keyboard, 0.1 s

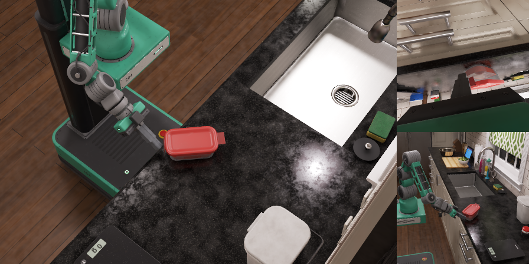R -108 1573 899, 66 61 -44, 56 0 83, 0. Camera 2531, 1 86 52, 100 -2 0

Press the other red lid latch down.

> s1
